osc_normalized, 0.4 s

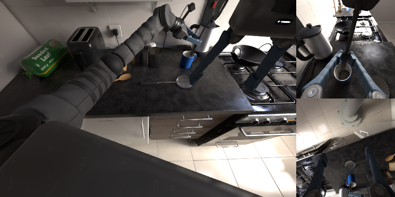R 327 -94 1218, 0 0 -100, -16 99 0, 124. L 774 -49 1105, 39 -78 -49, -92 -34 -21, 17. Camera 88 23 1416, 54 18 -82, 32 -95 0

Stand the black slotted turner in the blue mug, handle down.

[0.000, 0.000, 0.000, 0.000, 0.000, 0.000, -1.00, 0.040, 0.038, -0.238, 0.000, 0.000, 0.000, 1.00]
